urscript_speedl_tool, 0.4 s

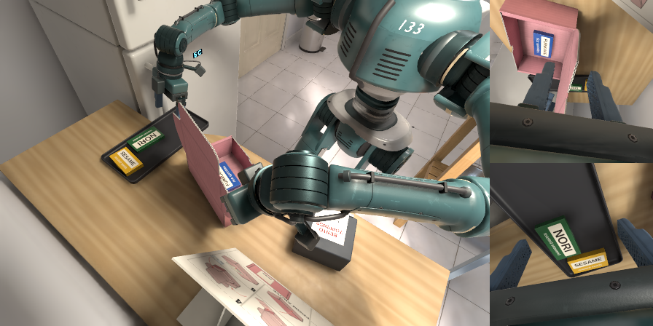R -194 545 620, -16 97 -16, 65 -2 -76, 104. L 19 432 262, -27 87 41, -84 -1 -54, 40. Base. Camera 647, 4 78 63, 100 -6 0

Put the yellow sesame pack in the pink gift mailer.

speedl(in_tool([-0.235, -0.023, 0.110, -0.05, -0.31, -0.20]), a=5) # right
rq_move(13) # right
speedl(in_tool([0.000, 0.000, 0.000, 0.00, 0.00, 0.00]), a=5) # left
rq_move(162) # left
set_base([0.000, 0.000, 0.000])
